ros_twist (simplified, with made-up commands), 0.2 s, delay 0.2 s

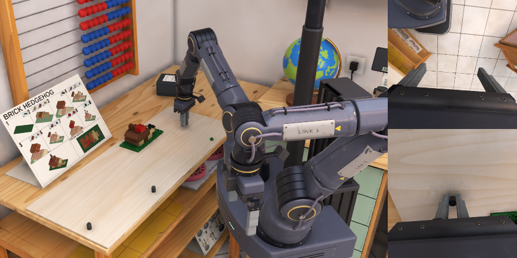R 130 -705 27, 0 0 -100, 70 71 0, 14. L 241 269 338, 0 0 -100, 0 100 0, 110. Base. Camera 564 1016 1021, -23 -83 -50, -97 26 1

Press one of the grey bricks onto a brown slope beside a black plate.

right_twist: {linear: {x: 0.073, y: 0.018, z: 0.204}, angular: {x: 0.00, y: 0.00, z: 0.51}}
right_gripper: {position: 0.000}
left_twist: {linear: {x: 0.000, y: 0.000, z: 0.000}, angular: {x: 0.00, y: 0.00, z: 0.00}}
left_gripper: {position: 0.110}
cmd_vel: {linear: {x: 0.000, y: 0.000}, angular: {z: 0.00}}
